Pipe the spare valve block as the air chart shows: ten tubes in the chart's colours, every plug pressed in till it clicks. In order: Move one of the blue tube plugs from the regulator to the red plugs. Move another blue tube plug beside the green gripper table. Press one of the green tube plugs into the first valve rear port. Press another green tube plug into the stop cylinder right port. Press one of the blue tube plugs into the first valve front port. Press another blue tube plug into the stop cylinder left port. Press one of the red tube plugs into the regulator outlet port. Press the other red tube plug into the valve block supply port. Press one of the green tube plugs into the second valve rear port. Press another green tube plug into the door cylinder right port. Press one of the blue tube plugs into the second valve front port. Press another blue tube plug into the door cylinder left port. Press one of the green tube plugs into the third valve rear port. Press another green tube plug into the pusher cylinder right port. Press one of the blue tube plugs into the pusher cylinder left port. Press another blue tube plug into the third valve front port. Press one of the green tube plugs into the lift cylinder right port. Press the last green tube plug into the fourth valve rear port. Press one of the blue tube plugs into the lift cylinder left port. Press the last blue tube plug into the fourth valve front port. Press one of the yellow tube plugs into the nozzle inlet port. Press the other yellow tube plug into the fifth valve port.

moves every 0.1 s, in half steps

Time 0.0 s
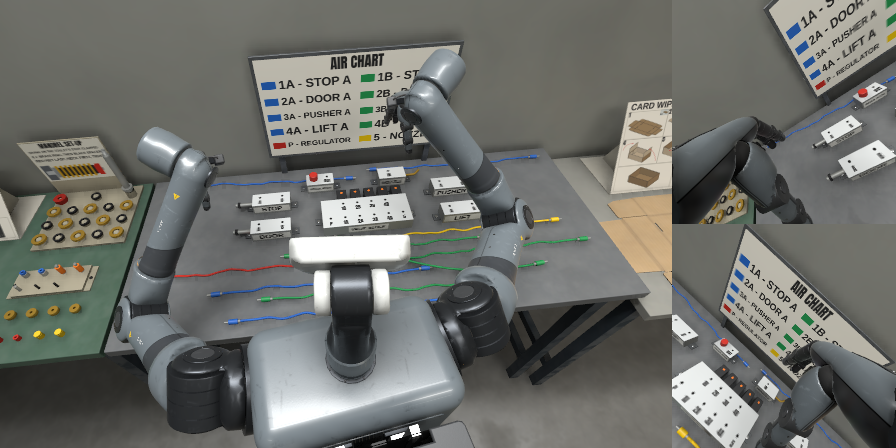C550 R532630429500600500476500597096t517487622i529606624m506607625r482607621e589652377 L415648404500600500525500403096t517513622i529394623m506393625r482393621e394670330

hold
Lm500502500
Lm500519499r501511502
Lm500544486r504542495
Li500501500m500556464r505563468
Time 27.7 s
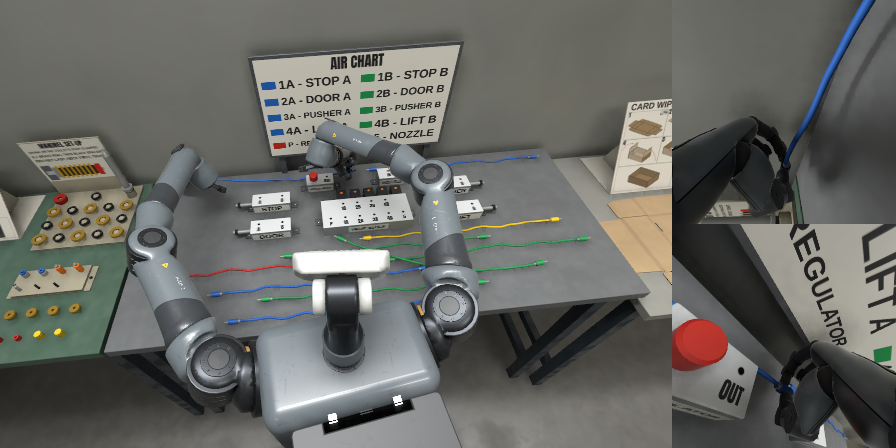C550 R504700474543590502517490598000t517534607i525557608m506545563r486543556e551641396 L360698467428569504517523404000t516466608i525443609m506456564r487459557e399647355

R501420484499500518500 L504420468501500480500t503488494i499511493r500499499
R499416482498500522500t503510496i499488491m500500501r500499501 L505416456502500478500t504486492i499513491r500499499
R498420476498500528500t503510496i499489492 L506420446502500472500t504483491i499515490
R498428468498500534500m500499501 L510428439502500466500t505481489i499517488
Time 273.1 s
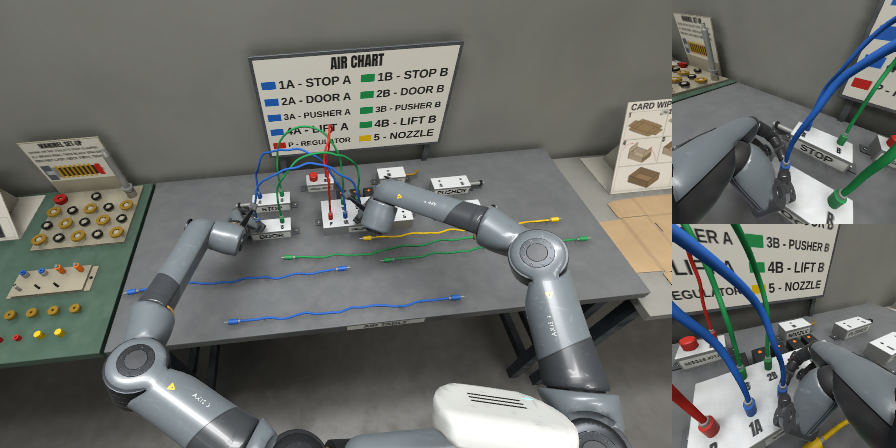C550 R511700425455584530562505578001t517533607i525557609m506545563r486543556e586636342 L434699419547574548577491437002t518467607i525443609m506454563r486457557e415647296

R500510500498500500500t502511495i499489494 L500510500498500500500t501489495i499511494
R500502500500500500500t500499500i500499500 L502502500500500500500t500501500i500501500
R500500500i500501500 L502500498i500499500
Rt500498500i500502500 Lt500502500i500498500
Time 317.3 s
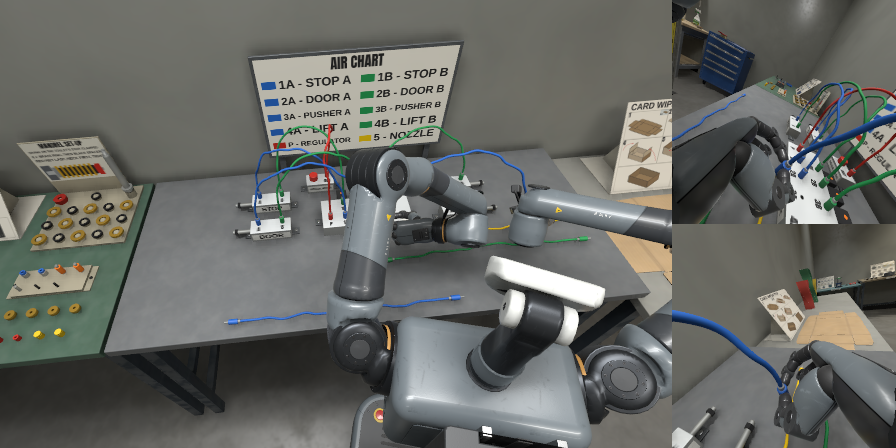C550 R622684417491567574599496516001t516534607i525557609m506545563r486543556e665623328 L530684409457543579587497548001t517467607i525443609m506454563r486457557e514607367

hold
hold
L500500502
hold
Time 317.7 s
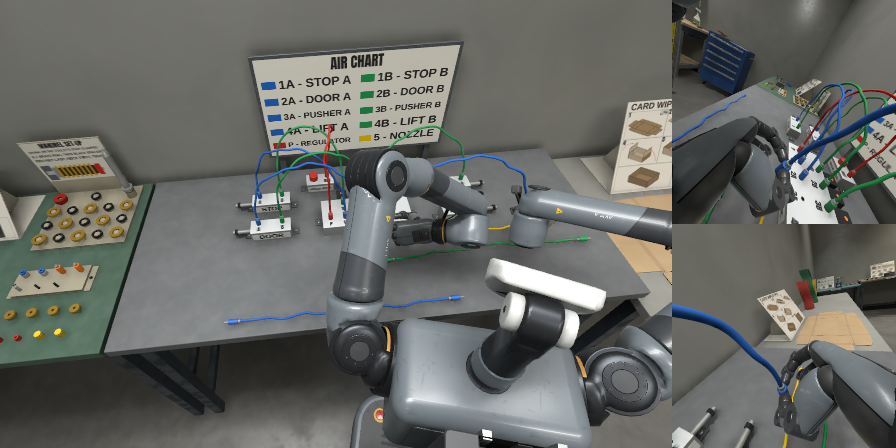C550 R621684416491566574599496516001t516534607i525557609m506545563r486543556e665623328 L530684408457543580587497548001t517467607i525443609m506454563r486457557e514607367

hold
hold
hold
Rt504510496
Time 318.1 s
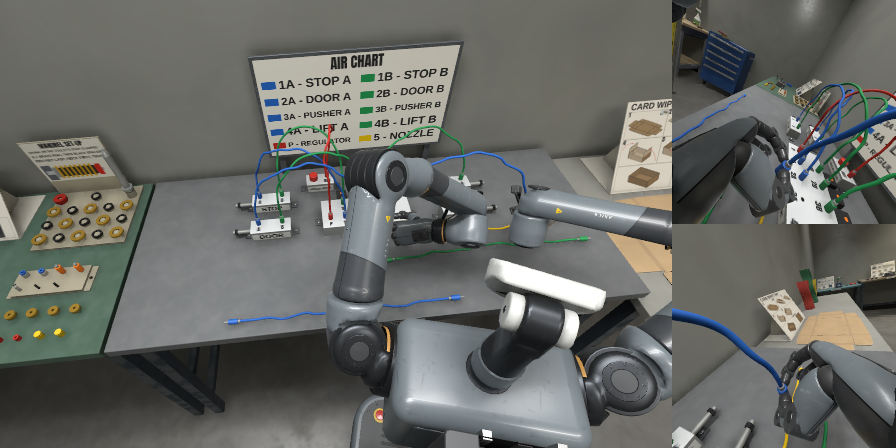C550 R621684416491566574599496516001t516534607i525557609m506545563r486543556e665623328 L529683408457543580587497548001t517467607i525443609m506454563r486457557e514607367

R500500502
R495500508 L496500500
R491500515 L492500499498498500500
R487502535502498500500 L490502503
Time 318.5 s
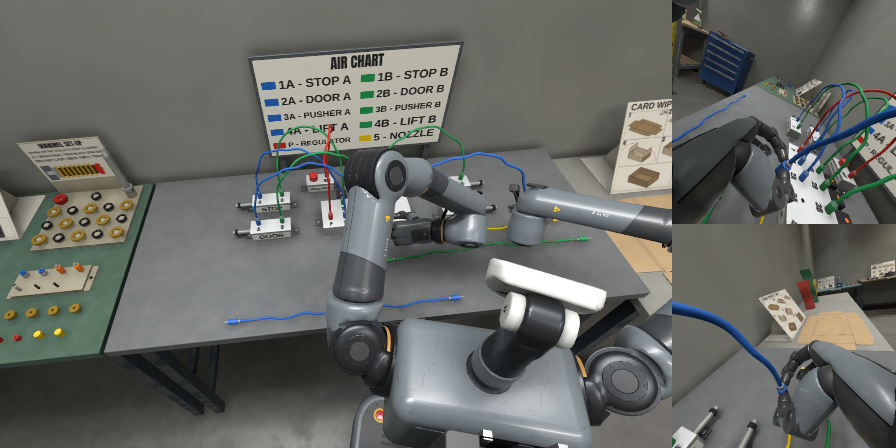C550 R620684418491566574599496516001t517534607i525557609m506545563r486543556e664623330 L529683408457543579587497549001t517467607i525443609m506454563r486457557e513607367

R484504555504496498500 L489504507496498502500
R484504577506498498500 L491504513494498502500
R485504593506498498500t503512494i499487491 L493504518492498501500
R485504599506498498500t502511495i499488492 L492508522492500501500
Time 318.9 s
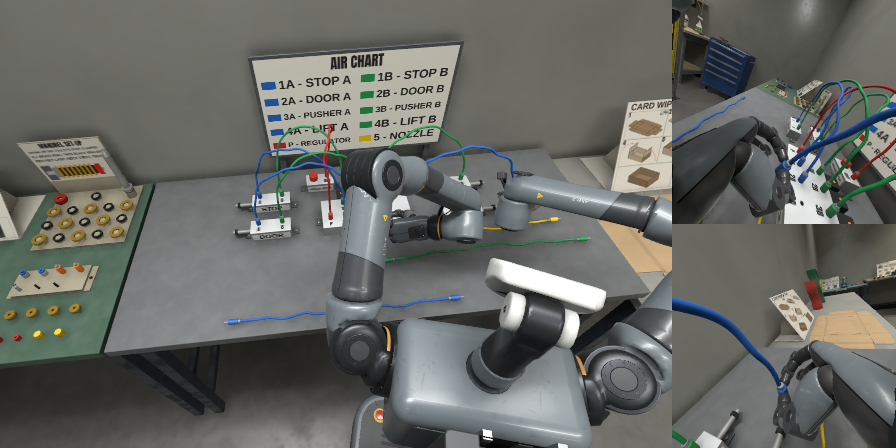C550 R617685434490564576598494517001t518534608i525557609m506545563r486543556e658626340 L527684411455546577587500550001t517467607i525443609m506454563r486457557e512608368

R487504593t503514493i499486490 L494510526492500497500
R493502574498500504500t504516492i499484488 L492514533493498491500
R496500554493502510500t504518491i499482487 L487520539493496485500
R498500534487502515500t505520489i499480485 L485526541494496477500
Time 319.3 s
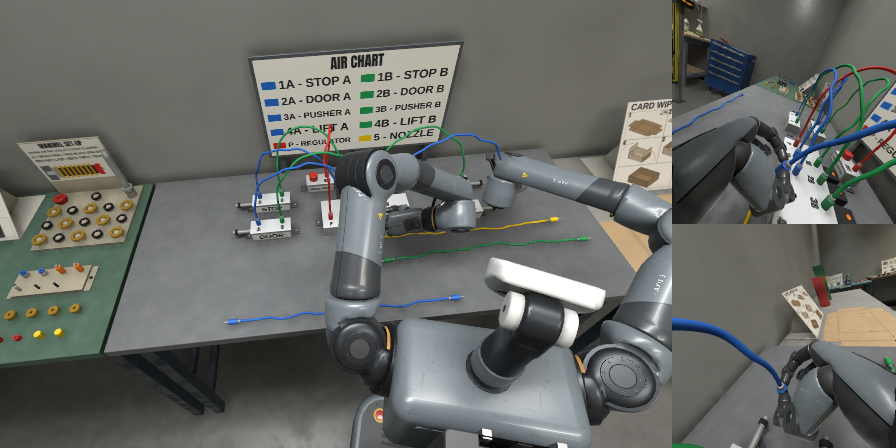C550 R615685450489565575599497517001t517534608i525557609m506545563r486543556e651630348 L525688418457553573586499552001t517467608i525443609m506454563r486457557e509610370

R497498516481502519500t505523487i499479483 L485526541494496471500
R498496504481502519500 L485524535494496471500t503490497i499513491
R500498500485502517500t504519490i498481486 L490520527494496473500t503488495i499514489
R502498500489502511500t504515492i499484489 L495512518495498482500
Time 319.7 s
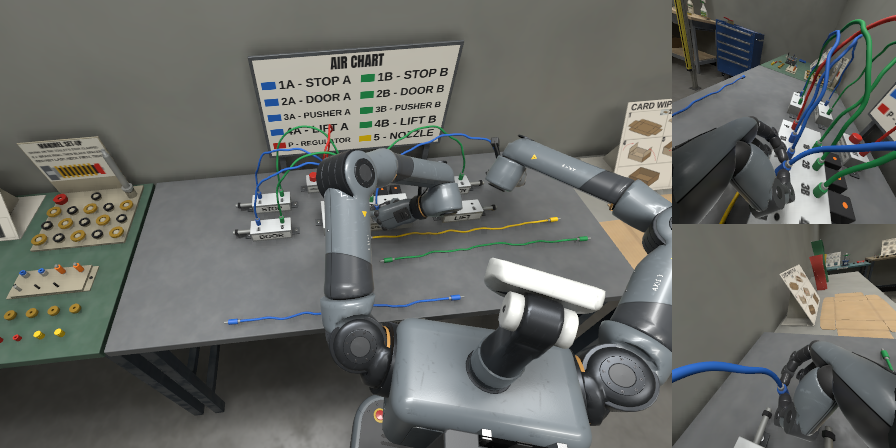C550 R614685452481572567598512514001t516534608i525557609m506545563r486543556e651631349 L522694425466564569582484555001t517467608i525444609m506454563r486457557e500613372

R502498500494500506500t504511495i499488492m500501499r500501499 L497506510497500490500t502491497i499511492r500500499
R500500498498500504500t504510496i499489493m500501500 L498502504t503491497
R500500498 L498500502500500498500
Rm500500501
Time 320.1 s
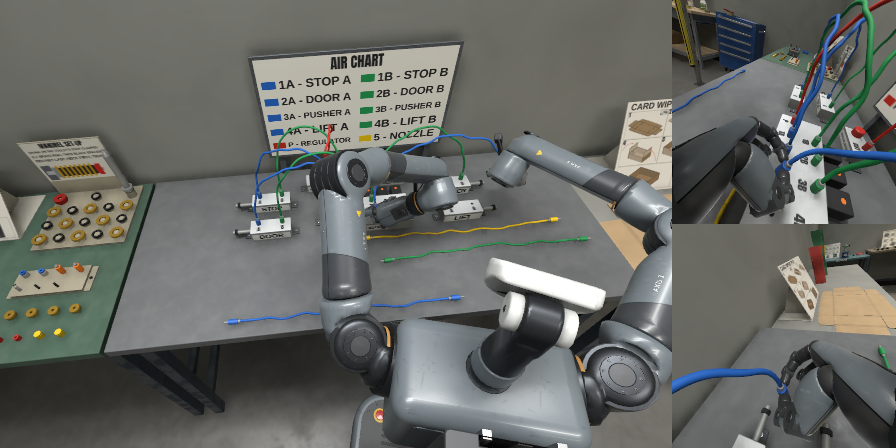C550 R614685452479573565598516514001t517534608i525557609m506546563r486544556e652632349 L522695427469567568581481555001t517467608i525444609m506454563r486457556e497613372

L500500500
hold
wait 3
R500498498
hold
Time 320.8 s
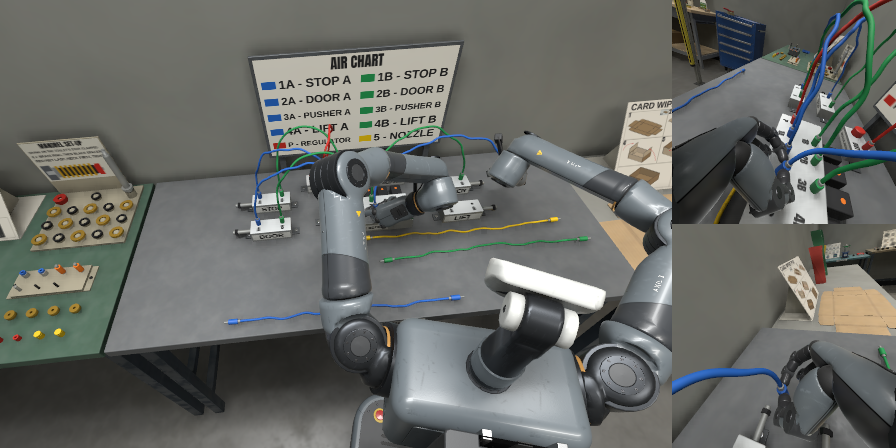C550 R614685452479573565598516514001t517533608i525557609m506545563r486544555e652631349 L522695427470567568581480555001t517467608i525444609m506454563r486457556e497613372

hold
hold
L498500504510498507500
L495500510517498511500
L497504508513500509500
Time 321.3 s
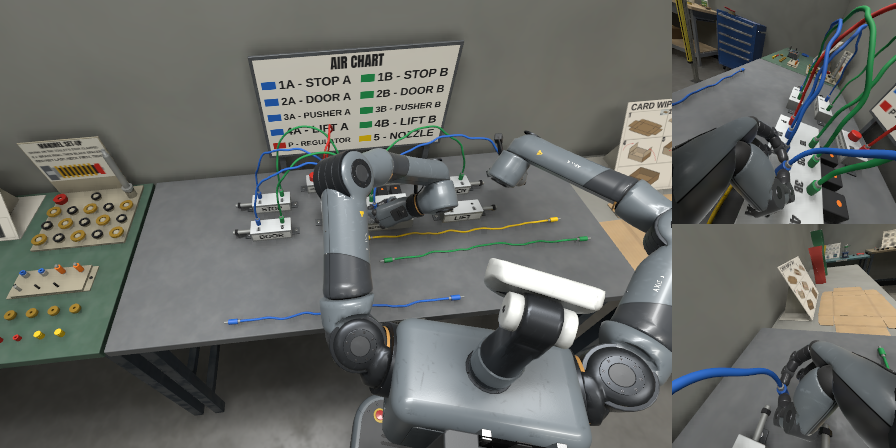C550 R614685452479573565598516514001t517533608i525557609m506545563r486544555e652631349 L521695428466561572581480555001t517467608i525444609m506454563r486457556e500614373

L500506502
hold
L498504500
L498504500
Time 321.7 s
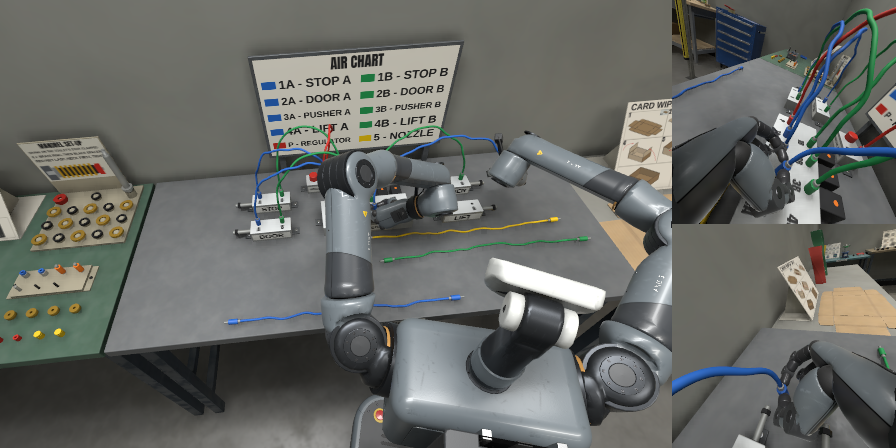C550 R614685452479573565598516514001t517533608i525557609m506545563r486544555e652631349 L521696429465559573582481554001t517467608i525444609m506454563r486457556e501614373

L500506500
L500506500498500498500
L500504500494500498500
L500504500490500495500
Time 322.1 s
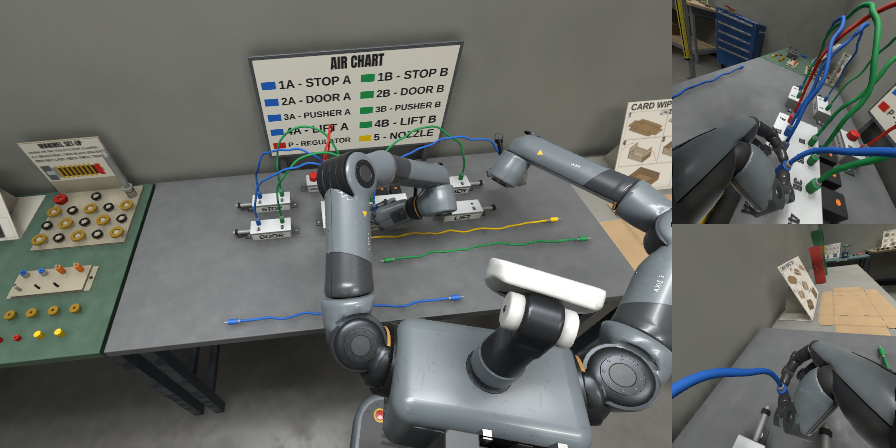C550 R614685452479573565598516514001t517533608i525557609m506545563r486544555e652631349 L521697429466560572582481555001t517467608i525444609m506454563r486457556e501615374

L500506500488500495500t503490497i499512491r500500501
L502504496490500497500t503487495i499514489
L505502490494500498500t503485493i499516487
L507504488t504482492i499518486
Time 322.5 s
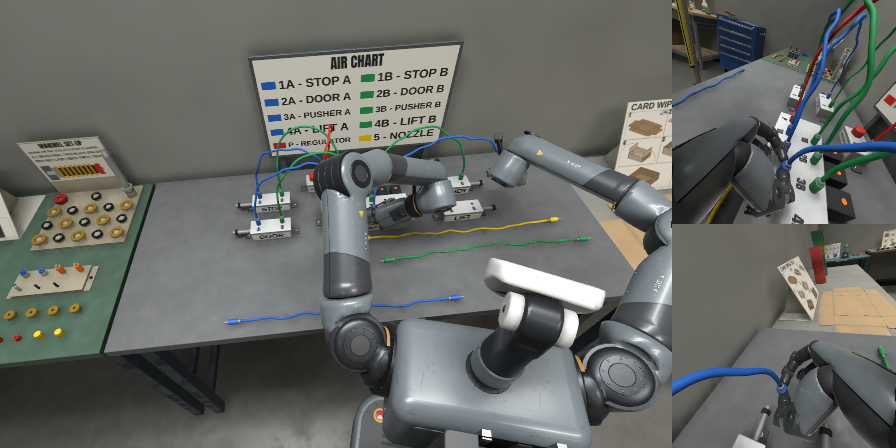C550 R614685452479573565598516514001t517533608i525557609m506545563r486544555e652631349 L521697428467566568581482556001t517467608i525443609m506454563r486457557e499615374

L507504488498500500500t504480490i498520484
L505504490t505478488i498521482
hold
hold
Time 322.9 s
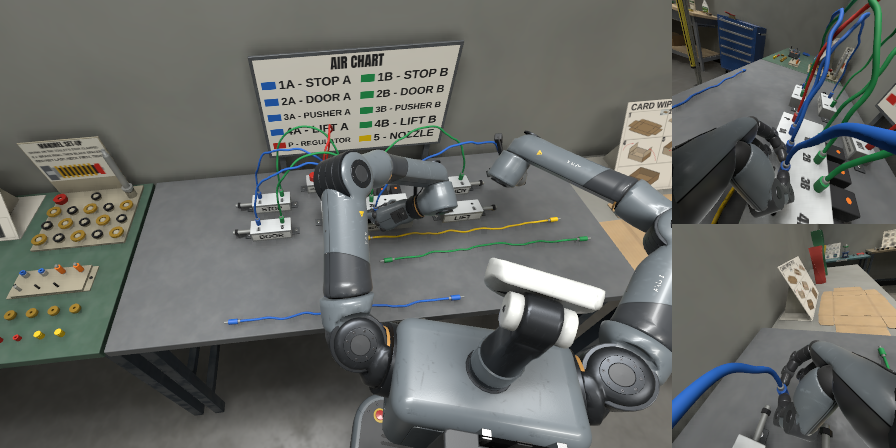C550 R614685452479573565598516514001t517533608i525557609m506545563r486544555e652631349 L521698427467566568581483556001t516467608i525443609m506454563r486457557e499615374

hold
L502504496488500497500
L500506496478500494500
L500510496478500492500
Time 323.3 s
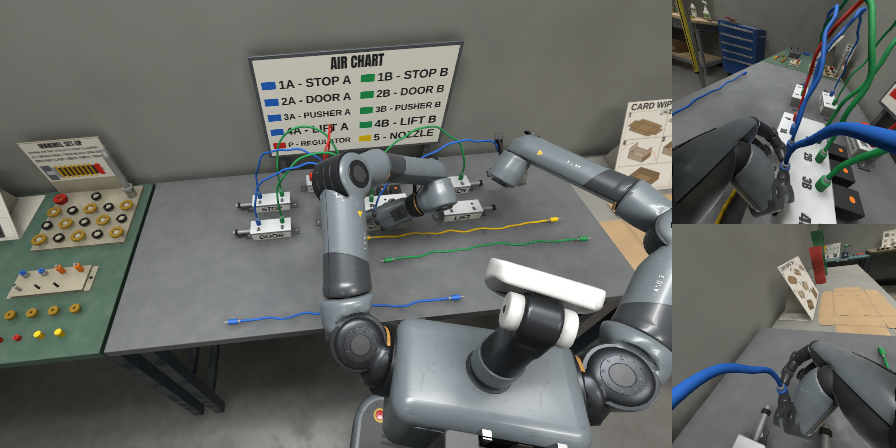C550 R614685452479573565598516514001t517533608i525557609m506545563r486544555e652631349 L522698427469571563581485557002t517467608i525443608m506454563r486457557e498616374

L500514500482500493500
L500518500488500495500
L500520500
L500518500
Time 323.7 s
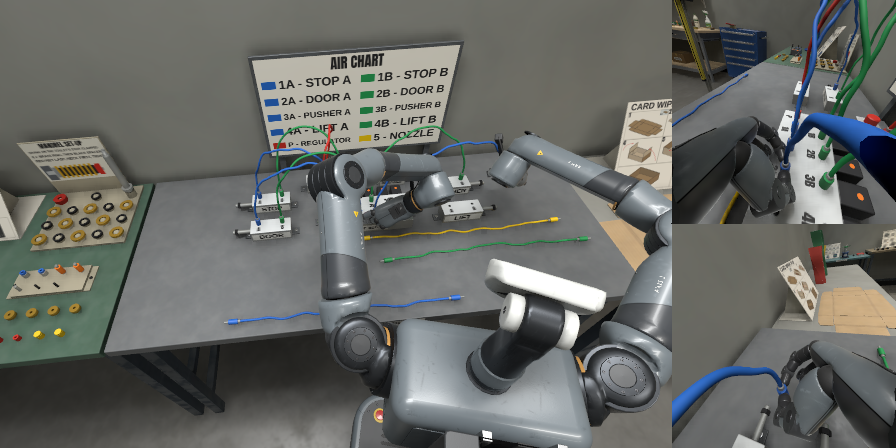C550 R614685452479573565598516514001t517533608i525557609m506545563r486544555e652631349 L521700427471577557580487558002t517468608i525444608m506454563r486457557e496617375

hold
L500512500498500500500
hold
Lt503482491i499516488
L500506500t501494498i499506497
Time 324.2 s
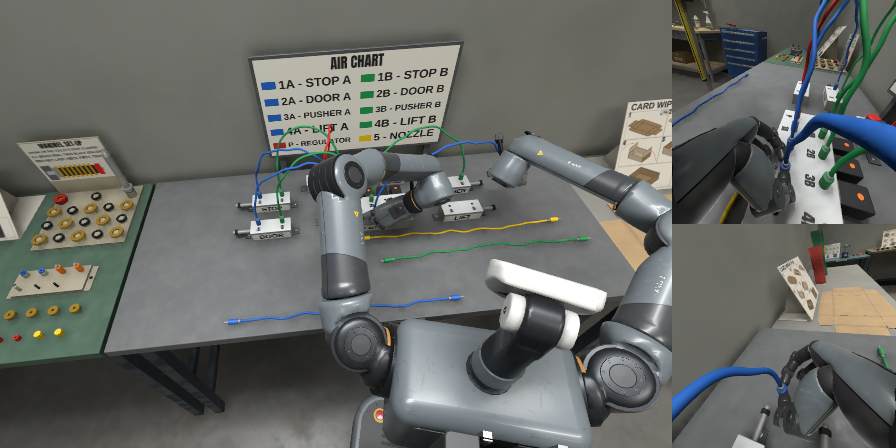C550 R614685452479573565598516514001t517533608i525557609m506545563r486544555e652631349 L521700427471577557580487559002t517468608i525444608m506454563r486457557e496618375

L502500500500500500500t500501500i500499500
Lt500502500
Lt500502500i500498500
Lt500503500i500498500
Lt500504500i500494500m500501502r500501501
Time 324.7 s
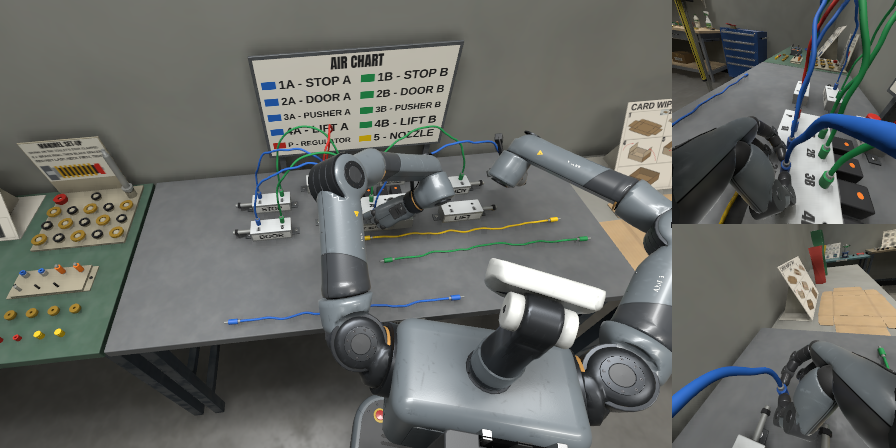C550 R614685452479573565598516514001t517533608i525557609m506545563r486544555e652631349 L522700427471577557580487559006t517470608i525441608m506454563r486457557e496617375

L500496496498500498500t500503500i501494501m500502506r500501505
L503492492496500498500t500501500m500502507r500503507
L507486484494500496500m500501507r500502507
L510478479494500494500m500500506r500501505
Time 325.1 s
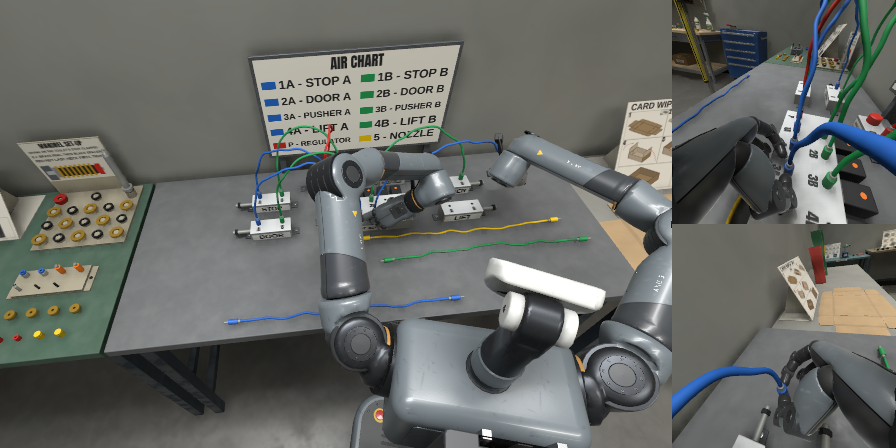C550 R614685452479573565598516514001t517533608i525557609m506545563r486544555e652631349 L522698425472579555580487559010t517473608i526436609m506457570r487460563e495616374

L510468469r500500503e489476483
R496500500 L507460460500500498500r500500502e490470477
R486500497e490492505 L493456453506500500500m500500501
R476500496 L473458452512500503500
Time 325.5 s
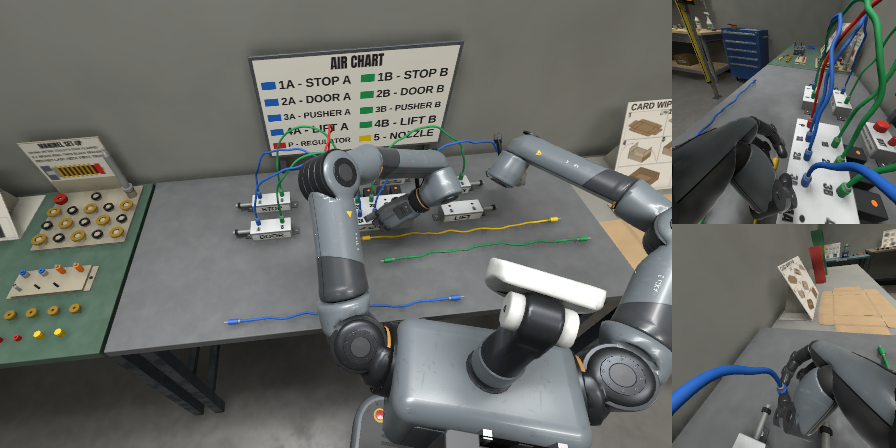C550 R614685452479573565598516514001t517533608i525557609m506545563r486544555e651631349 L524692418474580555580485559010t517473608i526435609m506456574r487460566e492610369

R460498495 L443466452512498505500
R446500494498500500500 L421476454508498503500
R430500493 L411484459504500502500
R420500492 L412492466502500502500
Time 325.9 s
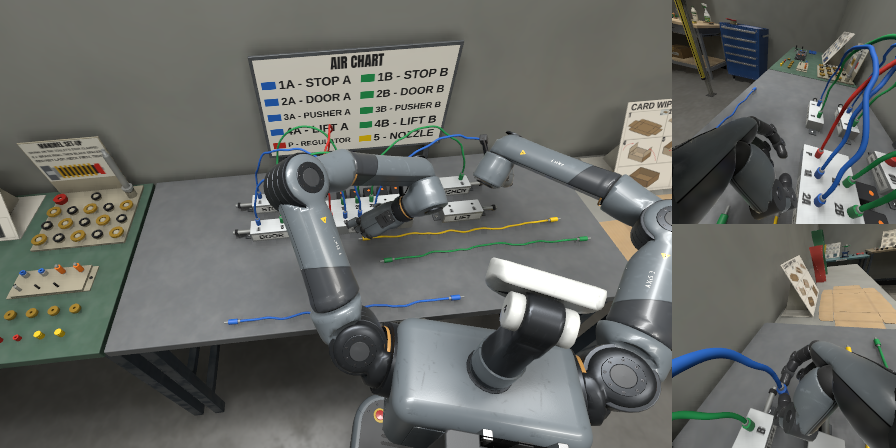C550 R602685451479574564598516514001t517533608i525557609m506545563r486544555e645630353 L509684407473574561580482557010t517472608i526435609m506457574r487460567e476606360

R414502496 L434496475
R416504500 L457498485
R425512511 L478500494
R438520522 L492500499
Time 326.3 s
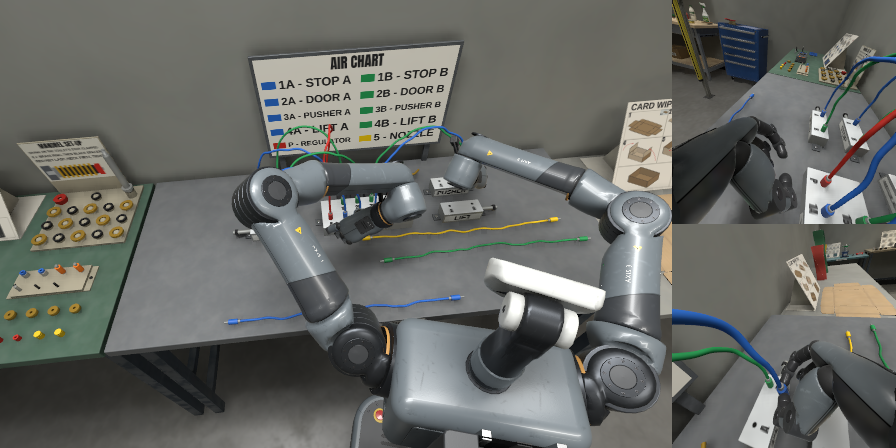C550 R585686451479574564598516513001t517533608i525557609m506545563r486544555e633631359 L498684403473574561580482557010t517472608i526435609m506457574r487460567e466607354

R454528533t503512495i499488492r500499501
R469530538500500500500t503514493i499486490
R479526535t504516492i499484489
R488520527t504519490i499482487
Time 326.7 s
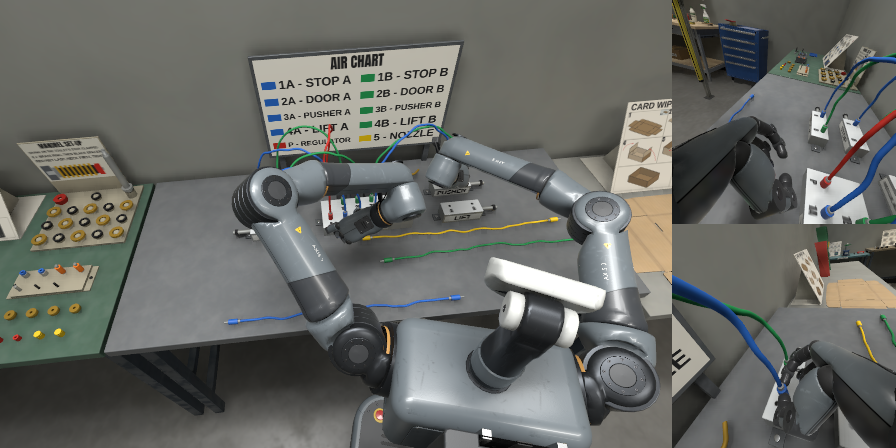C550 R577692458480574564598516513001t517534608i525557609m506545563r486543556e623637364 L498684404472574561580483557010t517472608i526435609m506457574r487460567e466607354

R495512518t504521488i498480485
R497506510t504517491i499484488
R498502504t503512494i499487491m500500499r500501499
R500502502t504510496i499489493
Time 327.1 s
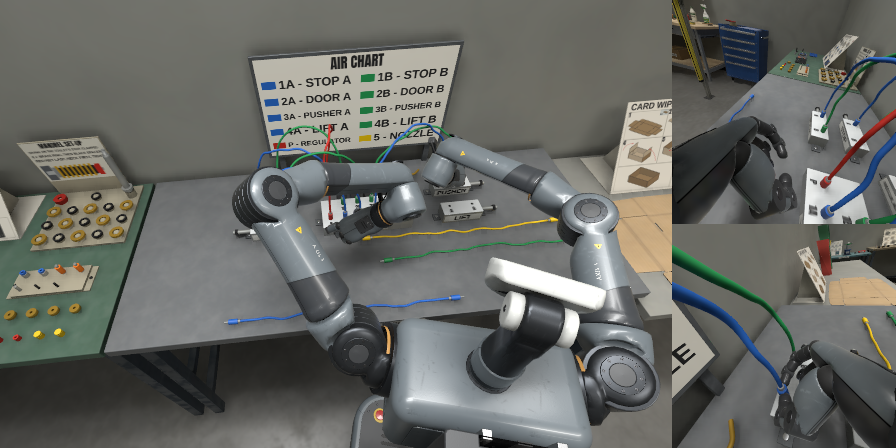C550 R576694461479574564598516513001t516534608i525557609m506545563r486543556e620639365 L498684404472574561580483557010t517472608i526435609m506457574r487460567e466607354

hold
hold
R500498500
hold
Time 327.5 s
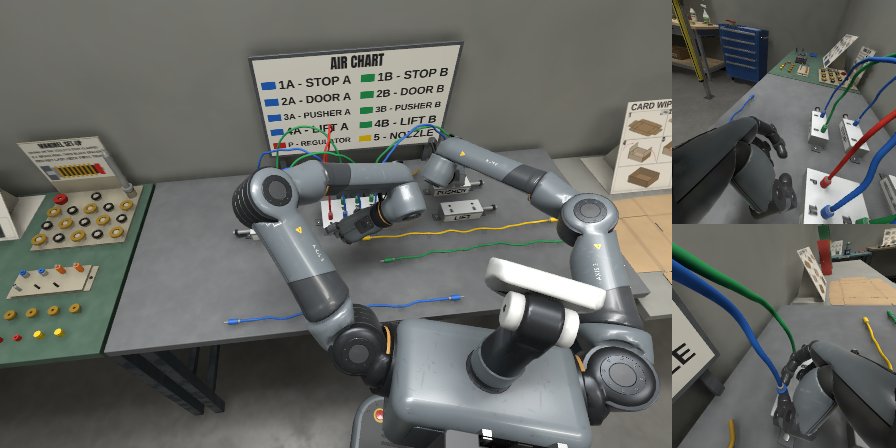C550 R576694461479574564598516513001t517533608i525557609m506545562r486544555e620639365 L498684404472574561580483557010t517472608i526435609m506457574r487460567e466607354

hold
R500504500502500496500
R500510502504500494500
R500510502502500496500
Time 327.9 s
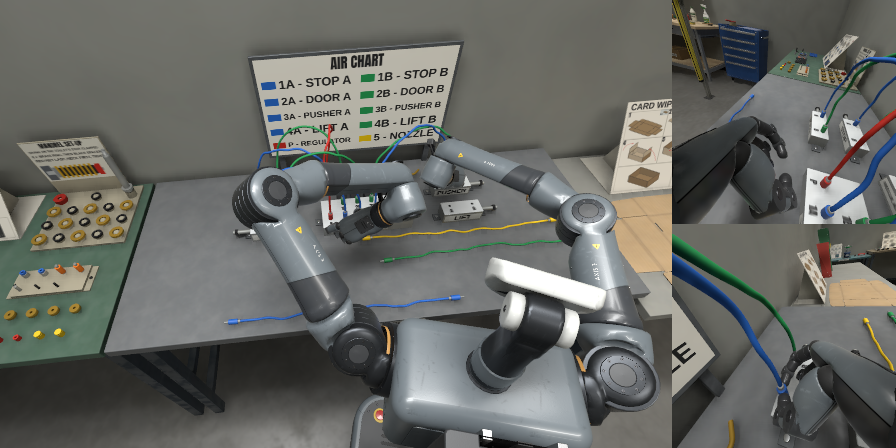C550 R576695462481573565598513514001t518533608i525557609m506545562r486544555e619639365 L498684404472574561580483557010t517472608i526435609m506457574r487460567e466607354

R500506502500500498500
R500504500
R500506498
R500506498
